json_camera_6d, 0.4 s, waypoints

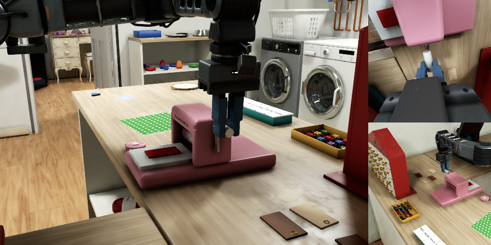R 76 11 672, -1 94 33, 93 -11 34, 18. Camera 328, -1 -96 -29
{"arm": {"position": [0.076, 0.011, 0.672], "rotation": [-0.355, -0.315, 0.880, 0.935, -0.113, 0.337], "gripper": 0.018}}

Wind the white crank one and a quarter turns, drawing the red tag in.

{"arm": {"position": [0.051, 0.019, 0.665], "rotation": [-0.356, -0.315, 0.880, 0.934, -0.114, 0.337], "gripper": 0.017}}
